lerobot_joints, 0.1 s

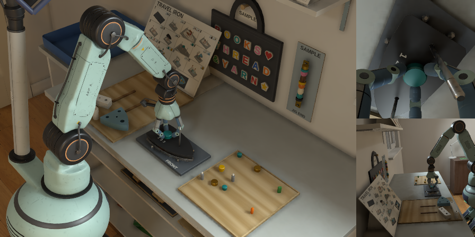R joints 3 11 125 1 35 -3, 361 -17 63, 0 0 -100, 100 0 0, 32, tips 0 -24 146, 20 11 147, -22 12 146. Torso joints 245. Base. Camera -560 -1107 1261, 52 58 -62, 75 -66 0
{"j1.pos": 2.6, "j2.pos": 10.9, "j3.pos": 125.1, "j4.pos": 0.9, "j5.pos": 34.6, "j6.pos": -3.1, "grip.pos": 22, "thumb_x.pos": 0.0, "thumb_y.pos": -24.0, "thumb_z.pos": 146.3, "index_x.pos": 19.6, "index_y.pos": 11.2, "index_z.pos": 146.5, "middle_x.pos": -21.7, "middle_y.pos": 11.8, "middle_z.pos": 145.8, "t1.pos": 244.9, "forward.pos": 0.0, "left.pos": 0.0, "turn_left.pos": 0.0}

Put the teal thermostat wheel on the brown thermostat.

{"j1.pos": 2.6, "j2.pos": 10.9, "j3.pos": 125.1, "j4.pos": 0.9, "j5.pos": 34.6, "j6.pos": -3.1, "grip.pos": 26, "thumb_x.pos": 0.0, "thumb_y.pos": -27.4, "thumb_z.pos": 146.3, "index_x.pos": 22.1, "index_y.pos": 12.5, "index_z.pos": 146.8, "middle_x.pos": -24.8, "middle_y.pos": 13.3, "middle_z.pos": 146.1, "t1.pos": 244.9, "forward.pos": 0.0, "left.pos": 0.0, "turn_left.pos": 0.0}
